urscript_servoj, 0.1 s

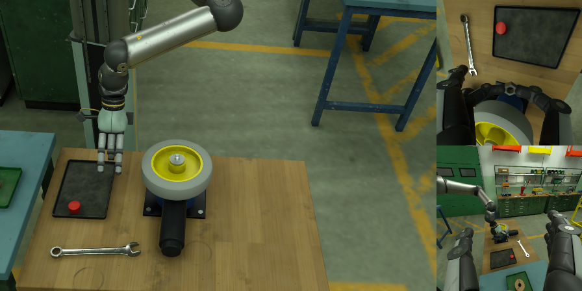R joints 48 48 -24 96 -65 42 139, 558 -124 552, 2 100 -7, 100 -1 8, 126, tips 0 -75 145, 23 74 147, 0 74 147, -23 74 147. L joints 69 56 -94 114 -65 -34 157, 488 271 151, 29 3 -96, -92 -27 -29, 14, tips 0 19 128, 23 -78 145, 0 -13 130, -23 -78 145. Torso joints 893. Camera 1364 672 1108, -72 -9 -69, -21 97 9
servoj([0.8457, 0.8354, -0.4117, 1.6694, -1.1282, 0.7354, 2.4184]) # right
rq_move(0) # right
set_thumb([0.000, -0.075, 0.145]) # right
set_index([0.023, 0.074, 0.147]) # right
set_middle([0.000, 0.074, 0.147]) # right
set_ring([-0.023, 0.074, 0.147]) # right
servoj([1.2107, 0.9849, -1.6472, 1.9914, -1.1324, -0.5935, 2.7374]) # left
rq_move(226) # left
set_thumb([0.000, 0.019, 0.128]) # left
set_index([0.023, -0.078, 0.145]) # left
set_middle([0.000, -0.013, 0.130]) # left
set_ring([-0.023, -0.078, 0.145]) # left
set_torso([0.893])

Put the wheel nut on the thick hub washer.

servoj([0.8461, 0.8352, -0.4118, 1.6699, -1.1284, 0.7346, 2.4191]) # right
servoj([1.2601, 1.1135, -1.6385, 2.0202, -1.1736, -0.5215, 2.8519]) # left
rq_move(255) # left
set_thumb([0.000, 0.014, 0.126]) # left
set_middle([0.000, -0.006, 0.127]) # left
